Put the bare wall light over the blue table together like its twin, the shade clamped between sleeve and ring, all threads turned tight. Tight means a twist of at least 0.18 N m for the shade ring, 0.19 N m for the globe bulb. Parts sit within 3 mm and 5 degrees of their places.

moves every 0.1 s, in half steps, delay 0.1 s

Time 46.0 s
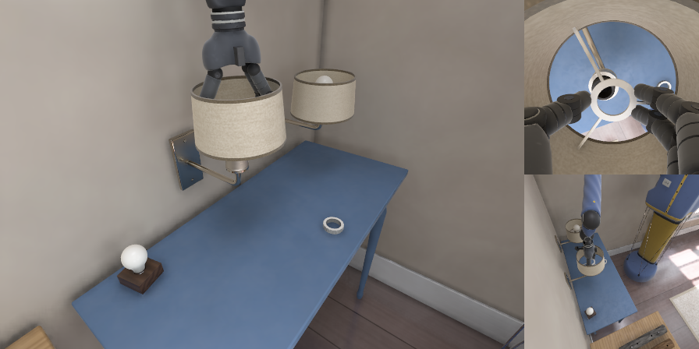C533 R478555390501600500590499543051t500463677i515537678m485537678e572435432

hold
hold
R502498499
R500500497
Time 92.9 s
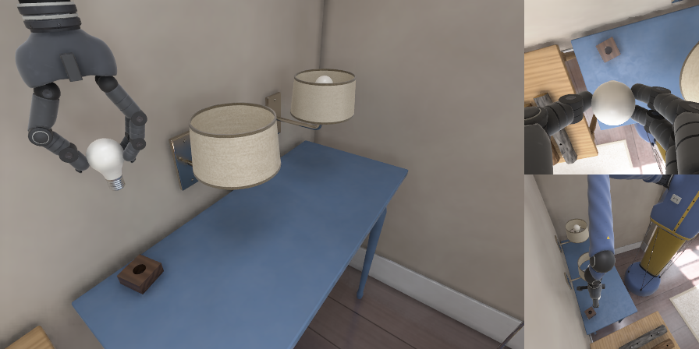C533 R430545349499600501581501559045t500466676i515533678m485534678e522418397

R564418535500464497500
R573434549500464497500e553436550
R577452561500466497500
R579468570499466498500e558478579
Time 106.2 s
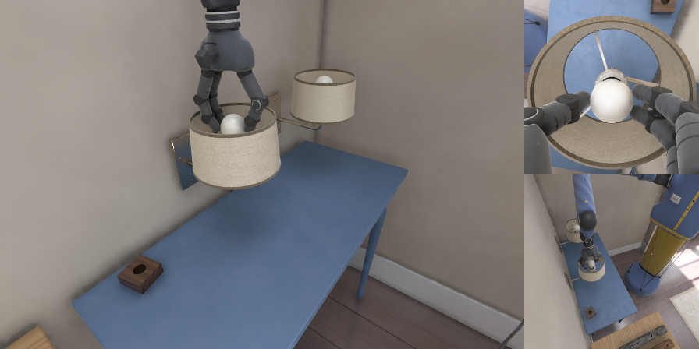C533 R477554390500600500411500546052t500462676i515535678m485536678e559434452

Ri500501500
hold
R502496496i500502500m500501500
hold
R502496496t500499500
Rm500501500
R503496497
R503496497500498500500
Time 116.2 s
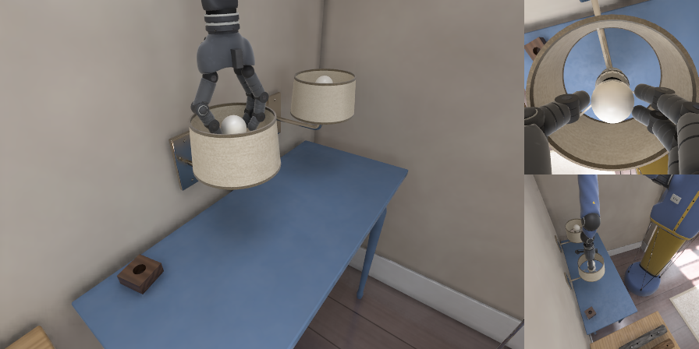C533 R476554389500600500576500565055t500460677i515538678m485538678e552400433

R503496497500410500500t500510500i500490500m500491500e494494489
R502496496500428500500t500503500i500497500m500498500e500518513
R503498497498454501500t500509498i500493499m500493499e504534527
R502500499500476500500t500516495i500488496m500489497e503530523
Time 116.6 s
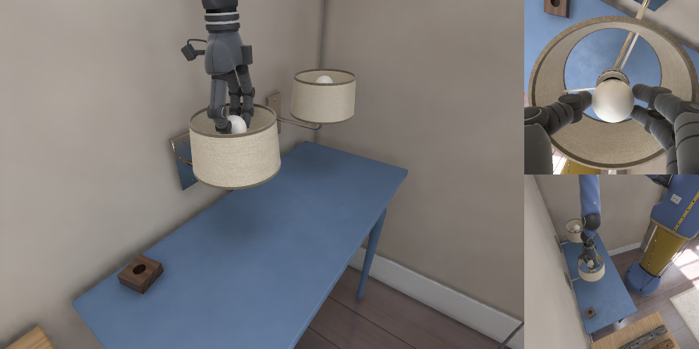C533 R477554389500600500523500597048t500464677i515535678m485535678e552399432

R502498499500508500500t500520494i500485496m500486497e504544530
R502498496500538500500t500522494i500484496m500485497e509562544
R502498499500566500500t500521494i500484496e509564544
R502498499502586499500
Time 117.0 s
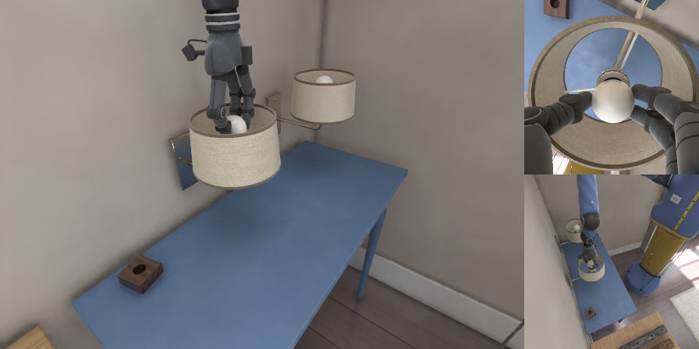C533 R477554389500600500544500590045t500466676i515533678m485533678e555409440

R502498499502598499500
R502498499503602500500
R502498499503602500500e504534517
R503498497500602500500
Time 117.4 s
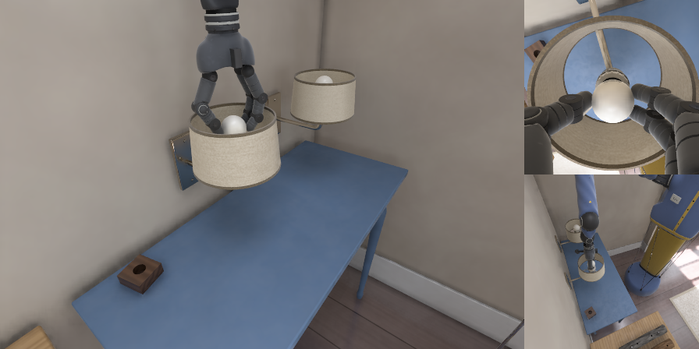C533 R476554389500600500592500538045t500466676i515533678m485533678e556416444

R503498497500602500500e503532513
R504498499502602499500
R503498497502600499500
R503498497502600499500e502528512
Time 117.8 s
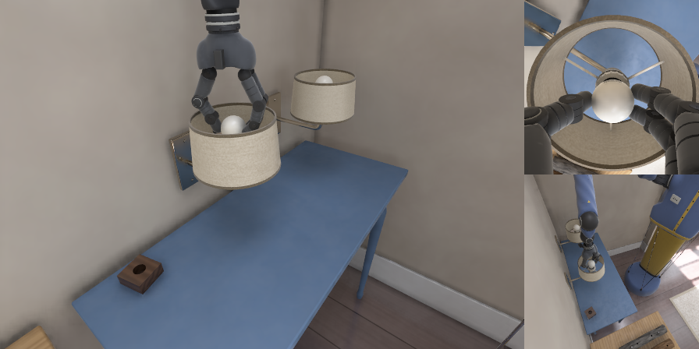C533 R476554390499600500594501466045t500466676i515533678m485533678e557422448

R503498497502600499500
R503498497502602499500
R503498497500602500500e503528510
R503498497500602500500
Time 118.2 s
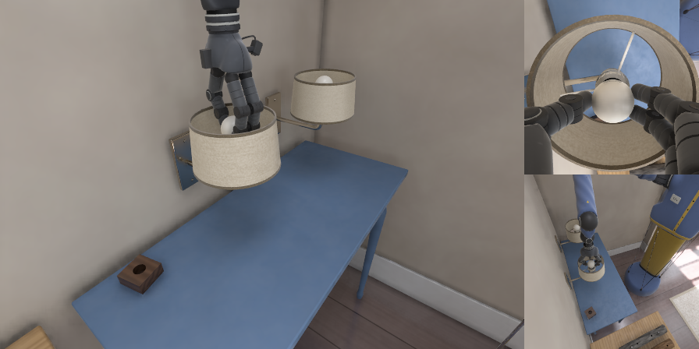C533 R476554390499600500547500412045t500466676i515533678m485533678e558428450

R505498496500600500500
R505498496502600499500e502528509
R503498497499600498500
R502498496499602498500e498528504
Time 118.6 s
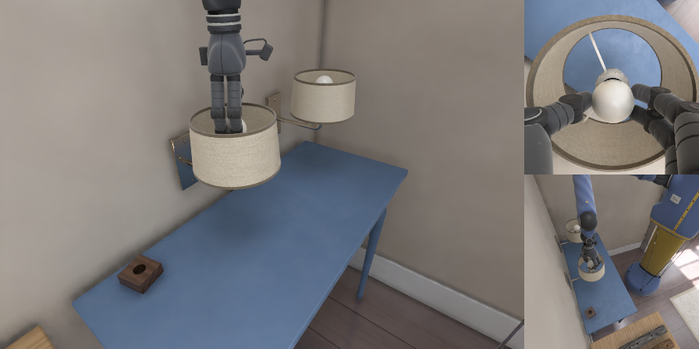C533 R477554390499600500476500403045t500466676i515533678m485533678e559433452

R503498495500602500500
R503498495502600499500e498526504
R502498496500598500500
R502498496500596500500e498520501
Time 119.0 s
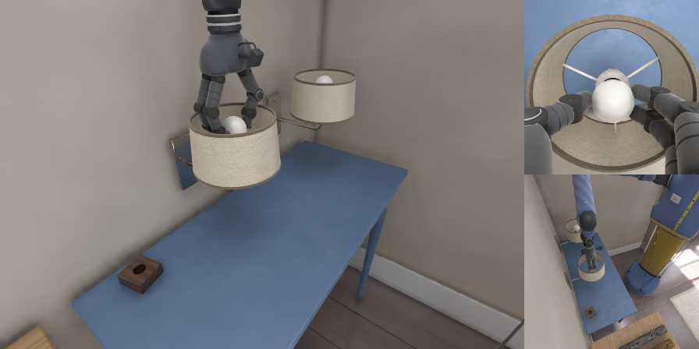C533 R477555390500600500417500444045t500466676i515533678m485533678e559438453

R502498496500588500500e499486496
R502498496500578500500e494456487
R502498496500574500500e494472489
R500498497500574500500
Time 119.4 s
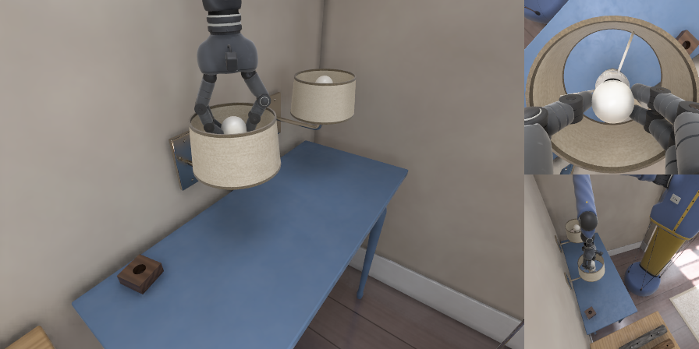C533 R477554389500600500400500499044t500466676i515532678m485534678e558432451

R501498502500574500500i500486497m500483496e501520504
R501500504500572500500
R503502503500550500500i500489497m500482495
hold
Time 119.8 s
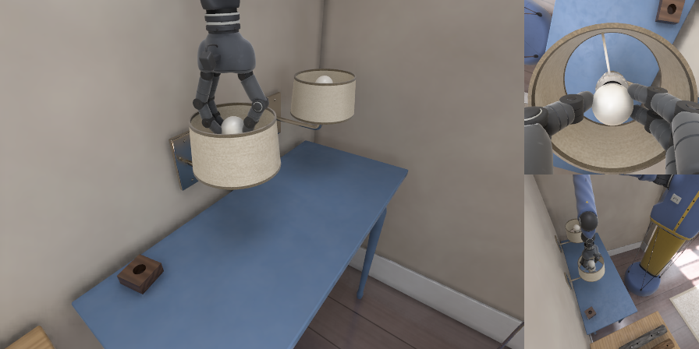C533 R476554388499600500408500540042t500467676i515528677m485535678e558434452

R506502508i500493498m500481495
hold
R506502508502506499500t500516496i500494499m500484496
R506502508502510499500t500506499i500498500m500494499
R506502508502514499500t500499500i500501500m500501500
